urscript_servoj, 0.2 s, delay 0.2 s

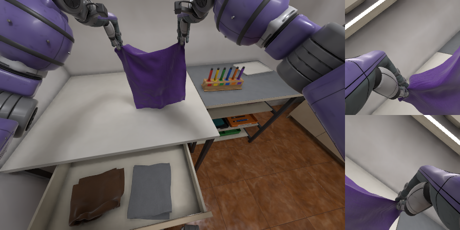R joints 117 19 -72 64 58 -60 32, 727 -37 1167, 28 8 -96, 92 26 29, 0, tips 15 40 124, 22 50 126, 3 50 125, -13 47 122. L joints 96 36 -38 85 45 -78 21, 680 216 1168, 30 -4 -95, -95 12 -30, 0, tips 13 -37 126, 20 -50 125, 4 -49 126, -13 -47 122. Torso joints 448. Base. Head 0 49. Camera 157 0 1330, 66 0 -75, 0 -100 0
servoj([2.0419, 0.3254, -1.2644, 1.1090, 1.0047, -1.0499, 0.5532]) # right
rq_move(255) # right
set_thumb([0.015, 0.040, 0.124]) # right
set_index([0.022, 0.050, 0.126]) # right
set_middle([0.003, 0.050, 0.125]) # right
set_ring([-0.013, 0.047, 0.122]) # right
servoj([1.6760, 0.6245, -0.6586, 1.4813, 0.7853, -1.3578, 0.3731]) # left
rq_move(255) # left
set_thumb([0.013, -0.037, 0.126]) # left
set_index([0.020, -0.050, 0.125]) # left
set_middle([0.004, -0.049, 0.126]) # left
set_ring([-0.013, -0.047, 0.122]) # left
set_torso([0.448])
set_base([0.000, 0.000, 0.0000])
set_head([0.0015, 0.8503])

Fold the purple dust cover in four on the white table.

servoj([2.0134, 0.4088, -1.2613, 1.2513, 0.9857, -1.0852, 0.6114]) # right
set_thumb([0.022, 0.083, 0.096]) # right
set_index([0.017, 0.022, 0.110]) # right
set_middle([0.005, 0.037, 0.117]) # right
servoj([1.6740, 0.6453, -0.6641, 1.5620, 0.7203, -1.4408, 0.4863]) # left
set_thumb([0.017, -0.061, 0.117]) # left
set_index([0.020, -0.037, 0.120]) # left
set_middle([0.004, -0.043, 0.122]) # left
set_ring([-0.013, -0.048, 0.122]) # left
set_base([0.000, 0.000, 0.0001])
